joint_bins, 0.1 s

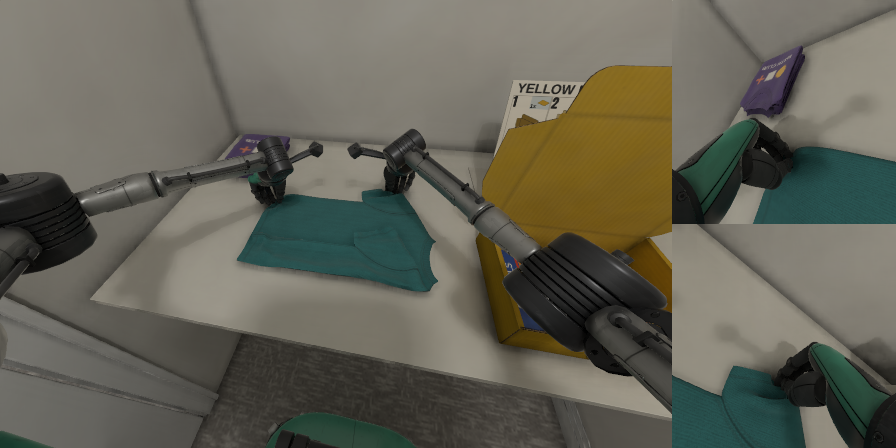R joints 72 0 -58 45 23 -63 46, 706 -12 14, 1 -1 -100, 100 -6 1, 0, tips 14 56 118, 22 51 124, 4 53 124, -13 51 122, -28 53 109. L joints 82 45 -88 86 39 -80 94, 619 288 15, 2 2 -100, -70 -71 -3, 0, tips 17 -44 122, 21 -57 125, 4 -53 123, -12 -51 122, -27 -53 109. Torso joints 221. Base. Head 11 39. Camera 148 17 470, 66 15 -74, 20 -98 -3

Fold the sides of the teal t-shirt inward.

128 128 128 127 128 128 128 0 128 129 128 129 126 128 128 126 127 128 128 128 128 128 128 128 128 128 128 128 128 128 0 129 127 128 128 128 128 128 129 128 128 129 128 128 128 128 128 128 128 128 128 128
